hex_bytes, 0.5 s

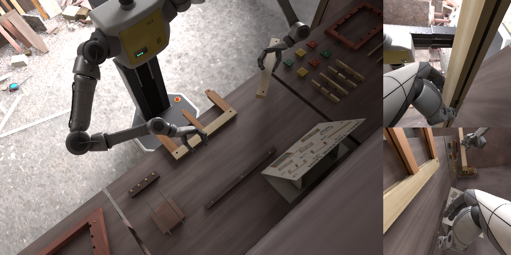R -72 1270 547, 47 68 -56, 82 -9 57, 44, tips 14 20 134, 25 80 136, 7 82 135, -11 81 131. L 300 1236 964, -24 64 -73, 95 0 -31, 41, tips 14 -22 134, 25 -79 136, 6 -80 135, -11 -73 131. Base. Camera 1388, -7 89 45, 100 8 0

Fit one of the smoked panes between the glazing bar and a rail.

4B631480980F8BB778B7B80C8498008007B88008007B28008007C5800800800800800800800BFB800800800800800800800800800800800800800800800
